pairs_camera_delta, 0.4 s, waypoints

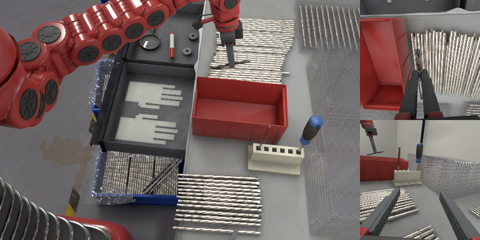R 166 295 810, 57 -66 49, 82 46 -33, 80. L 157 -176 1060, 20 60 77, 6 -80 60, 8. Camera 1642, 0 -53 -85

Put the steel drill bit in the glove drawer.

R: position x=+0 y=+0 z=+0 rotation rx=+0.1 ry=+0.1 rz=+0.0 | L: position x=-29 y=-13 z=+45 rotation rx=-7.8 ry=-13.1 rz=-24.9 grip=-7
